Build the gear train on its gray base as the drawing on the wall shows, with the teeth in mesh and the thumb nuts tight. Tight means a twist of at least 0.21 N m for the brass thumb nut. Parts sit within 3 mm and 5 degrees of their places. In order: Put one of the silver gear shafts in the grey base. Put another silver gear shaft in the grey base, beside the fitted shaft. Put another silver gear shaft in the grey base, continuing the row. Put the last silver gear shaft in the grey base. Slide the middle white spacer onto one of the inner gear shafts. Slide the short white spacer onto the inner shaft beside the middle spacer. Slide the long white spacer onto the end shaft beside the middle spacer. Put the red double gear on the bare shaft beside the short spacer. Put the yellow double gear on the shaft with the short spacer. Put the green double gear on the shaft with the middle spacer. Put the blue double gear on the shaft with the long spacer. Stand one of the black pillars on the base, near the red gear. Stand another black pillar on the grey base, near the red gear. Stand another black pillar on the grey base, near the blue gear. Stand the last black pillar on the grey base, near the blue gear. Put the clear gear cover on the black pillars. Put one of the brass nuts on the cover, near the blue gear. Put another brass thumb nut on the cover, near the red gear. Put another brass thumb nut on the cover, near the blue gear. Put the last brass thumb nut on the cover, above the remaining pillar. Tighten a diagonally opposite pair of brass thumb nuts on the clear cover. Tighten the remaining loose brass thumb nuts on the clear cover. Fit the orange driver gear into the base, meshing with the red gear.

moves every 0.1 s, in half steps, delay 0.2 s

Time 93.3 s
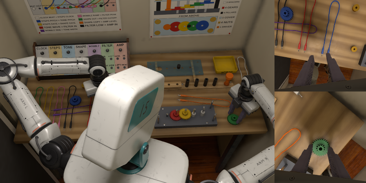C555 R599788408500600500548500412045e609703336 L454758408500600500593500536035e382678392

hold
R500500500500500500460
R501500499500500500460
R500500500500500500460
R500500500500500500466
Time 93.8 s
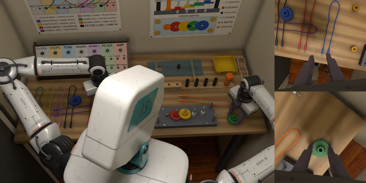C555 R599789408500600500548500412034e609703336 L454758408500600500593500536035e382678392

hold
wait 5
R499478499
R497454500500502500500
R490432502500506500500
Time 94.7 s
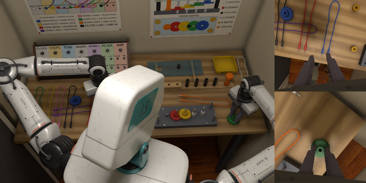C555 R599789408500600500548500412026e609703335 L454758408500600500593500536035e382678392

R483418501500506500500
R470420502500506500500
R458432504499508501500
R446448505497508500500e483468515
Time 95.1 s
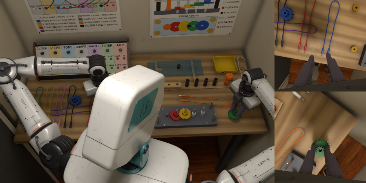C555 R596773408500600501545501410026e609697334 L454758408500600500593500536035e382678392

R435462505500508500500
R424476505500508500500 L499500501
R412486506499508501500
R401496509500510500500
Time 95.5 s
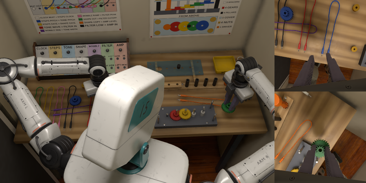C555 R583762409500600500539500408026e605691338 L454758408500600500593500536035e382679392

R396504509500510500500
R405516507499508501500e465490541
R421526505500506503500
R452530502501504501500
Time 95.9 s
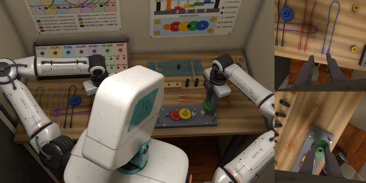C555 R561762411501600499532499405026e597688348 L454758408500600500593500536035e382678392

R479526502501504501500
R494516500
R500504500
hold
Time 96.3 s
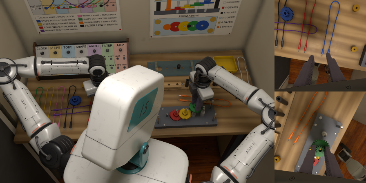C555 R552768411500600500528500404026e595690351 L454758408500600500593500536035e382678392

hold
R501508501
R501516501
R501522501
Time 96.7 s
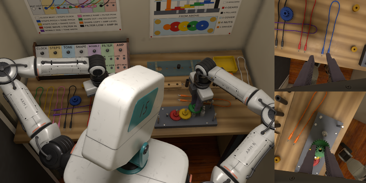C555 R552769412500600500528500404026e595690351 L454758408500600500593500536035e382678392

R500526500
R500530500
R500530500
R500526500
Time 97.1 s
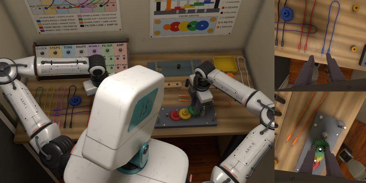C555 R552775412500600500528500404026e595693352 L454758408500600500593500536035e382678392

R500520500
R500512500
hold
R500500500
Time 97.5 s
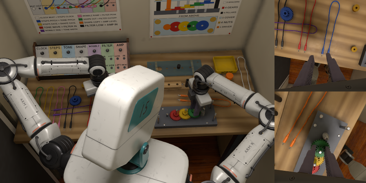C555 R552779412500600500528500404026e595695352 L454758408500600500593500536035e382678392

hold
R500500500500500500510
hold
hold
hold
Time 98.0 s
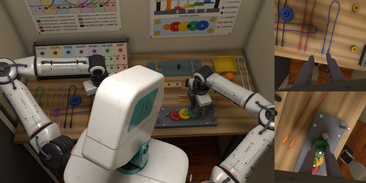C555 R552779412500600500529500404030e595695352 L454758408500600500593500536035e382678392

R500496500 L499500501
R500480500 L485504510504494501500
R500460497 L467510524506488503509
R502440489 L449514534510480504500
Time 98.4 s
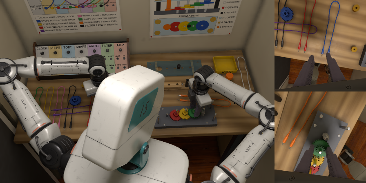C555 R552777412500600500529500404036e595694352 L453758409500600501593500537035e381679391

R508430477 L435518543513472507500e463534484
R517432450 L434516545516468509500e467534486
R525438427 L436516542515468511500e474532490
R527442416 L440516540513470512500e483528495
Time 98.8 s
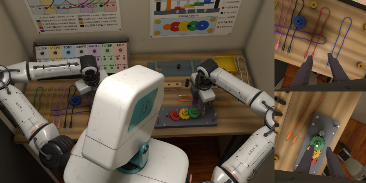C555 R554763406500600500528500404036e599688345 L440762418494599509584500555044e373685388

R528446414 L440516540513470512500
R530448413e533486421 L439518539513468512500
R528446411e529490420 L440520537513468512500e492526500
R528446411e527498421 L440526537512470514500
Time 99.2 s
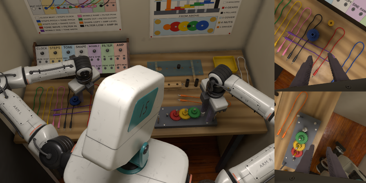C555 R560751387500600501529501404036e608684328 L426766427483597516568500573044e370691386

R530448413e523504423 L440532537509470514500
R530448413 L449538531509472514500e507516512
R528448411 L458544524507476512500e508528515
R526450417 L475540515506484508500
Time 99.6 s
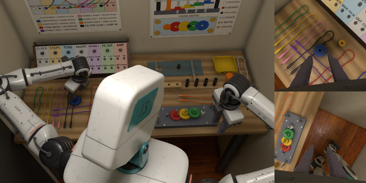C555 R567739367500600501528501404036e613685309 L413773435469593517549500587044e370695388

R523456429 L489530506503490506500
R518468448 L497514500
R512480470 L500504500
R505492486
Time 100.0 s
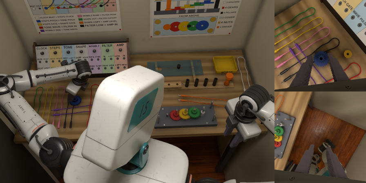C555 R571729352499600501528501404036e615690297 L410779437463591517541500591044e371698390

R500498497
hold
R500500500
L500502500
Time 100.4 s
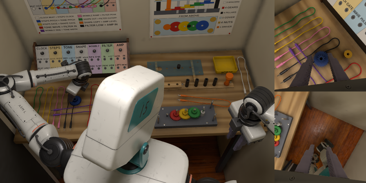C555 R572728350500600500529500404036e615690296 L410780437463591517541500591044e371698390

L500510500
L499520501
L500530503
L499534501
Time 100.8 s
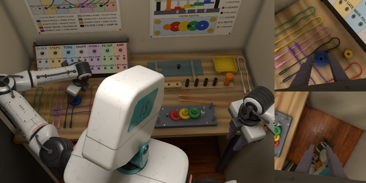C555 R572728350500600500529500404036e615690296 L410782437463592517541500591044e372699391

L500528500e503520506
L500516500e499518501
L500508500e501510501
hold
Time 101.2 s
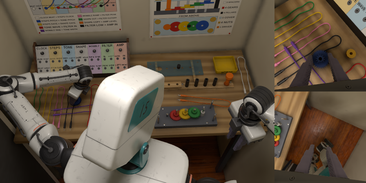C555 R572728350500600500529500404036e615690296 L410788438463591517541500591044e372702392

L500500500500498500500
L500498500500498500460
L500500500500500500460
L500500500500500500460
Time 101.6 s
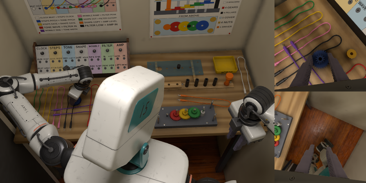C555 R572728350500600500529500404036e615690296 L410788438463591516540500591044e372703392

L500500500500500500468
hold
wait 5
L501480499500504500500
L507458498500508500500
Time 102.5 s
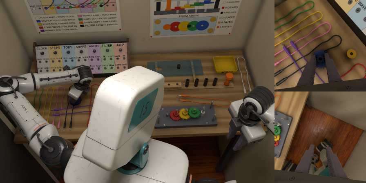C555 R572728350500600500529500404036e615690296 L410788438463591516541500591025e372703392

L527438498500516500500
L551430496500526500500
L575436491500532500500
L589450487500532500500e541468530
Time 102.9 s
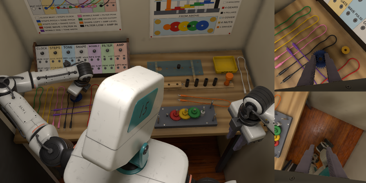C555 R572728350500600500529500404036e615690296 L416776437466592521552499585025e372699391

L596466488499534501500e554464536
L597476490500536500500
L597484487500536500500
L593488486499534499500
